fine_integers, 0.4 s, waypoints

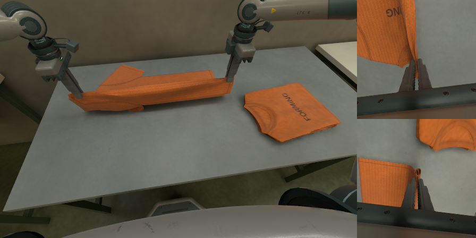R 606 -293 956, 1 -1 -100, -100 -1 -1, 7. L 599 316 956, 0 1 -100, -100 -2 0, 8. Base. Head -8 55. Camera 127 -10 1394, 56 -8 -82, -14 -99 0
60647,-29293,95609,22307,-22101,140,727,59919,31604,95632,-22335,21992,78,770,0,0,0,-1386,9615

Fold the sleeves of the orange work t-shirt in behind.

56729,-29315,91877,22702,-22502,972,729,56006,31598,91858,-22343,22032,-10,826,1,-41,1,-1322,9613
